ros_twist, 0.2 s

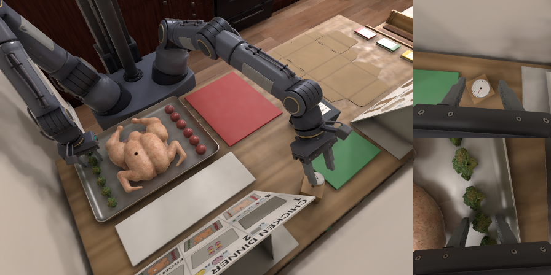R 296 -305 18, 0 0 -100, -18 -98 0, 47. L 808 215 131, 57 1 -82, 2 -100 0, 60. Base. Camera 904 -173 742, -50 28 -82, 56 82 -7

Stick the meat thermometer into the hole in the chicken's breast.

right_twist: {linear: {x: 0.000, y: 0.000, z: 0.000}, angular: {x: 0.00, y: 0.00, z: 0.00}}
right_gripper: {position: 0.047}
left_twist: {linear: {x: -0.002, y: 0.003, z: -0.035}, angular: {x: 0.00, y: 0.00, z: 0.00}}
left_gripper: {position: 0.060}
cmd_vel: {linear: {x: 0.000, y: 0.000}, angular: {z: 0.00}}
